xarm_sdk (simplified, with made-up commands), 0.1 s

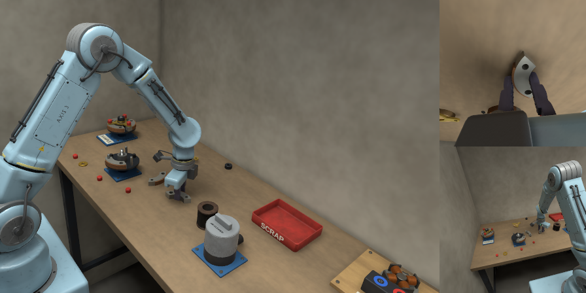R 518 -9 18, 0 0 -100, -87 -50 0, 25. Camera -22 -714 633, 62 64 -46, 75 -66 9
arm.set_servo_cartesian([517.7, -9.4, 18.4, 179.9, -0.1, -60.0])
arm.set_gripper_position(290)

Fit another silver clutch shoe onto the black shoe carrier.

arm.set_servo_cartesian([517.7, -9.4, 33.4, 179.9, -0.1, -60.0])
arm.set_gripper_position(0)
